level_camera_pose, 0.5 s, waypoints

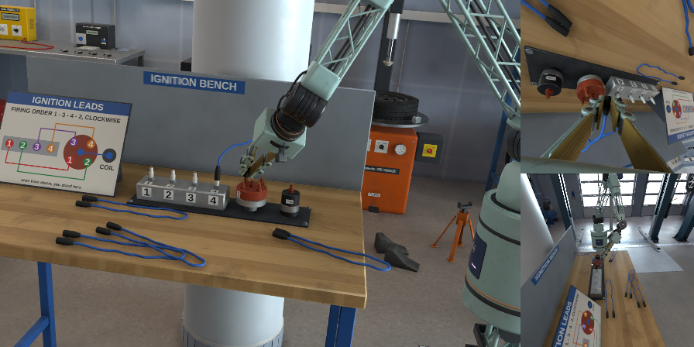R 6 527 1500, -36 72 60, -93 -31 -18, 16. Base. Camera 692, 2 34 94, 100 -7 0
R502632625464572560407469482016 B500500500

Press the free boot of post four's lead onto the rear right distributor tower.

R515624632442545568422493438000
